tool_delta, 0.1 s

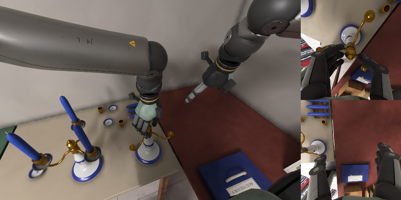R 208 309 392, -2 94 34, 91 -13 39, 126, tips 0 -75 145, 23 74 147, 0 74 147, -23 74 147. L -4 419 315, 0 100 -1, 71 1 70, 36, tips 0 28 145, 23 -26 146, 0 -26 147, -23 -26 147. Base. Camera 620, 0 66 75, 100 0 0

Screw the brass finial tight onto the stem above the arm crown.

R500500500 L502503500500500445501t500499500i500499500m500500500r500500500 B500500500
